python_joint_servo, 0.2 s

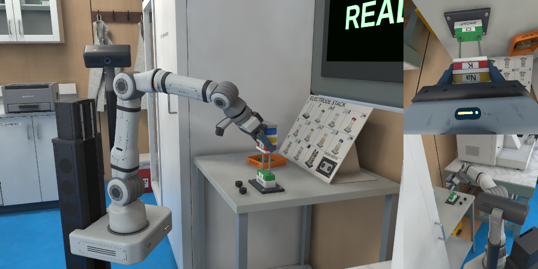R joints 8 2 98 32 54 -56, 595 20 146, 53 36 -77, -56 83 0, 72. Torso joints 223. Base. Camera 776 -1106 430, -33 92 -21, 94 34 -2
arm.servo_j([0.143, 0.031, 1.704, 0.562, 0.938, -0.972])
arm.gripper.move(0.072)
torso.move(0.223)
base.move(0.000, 0.000, 0.000)

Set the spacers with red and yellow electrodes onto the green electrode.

arm.servo_j([0.143, 0.038, 1.783, 0.598, 0.867, -1.031])
arm.gripper.move(0.062)
